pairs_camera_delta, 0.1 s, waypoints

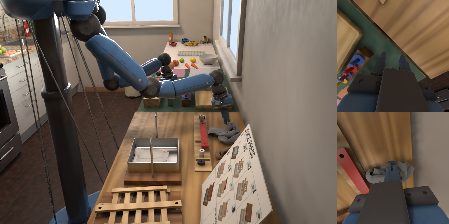R 289 38 1486, 30 87 38, 95 -23 -21, 2. L 23 -92 1770, 20 90 38, -86 35 -37, 39. Base. Camera 709, -3 -92 -40

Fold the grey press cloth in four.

R: position x=+0 y=-11 z=-9 rotation rx=-0.4 ry=-1.2 rz=+0.5 grip=-1 | L: position x=+0 y=+0 z=+0 | base forward=+0 left=+0 turn_left=+0.0
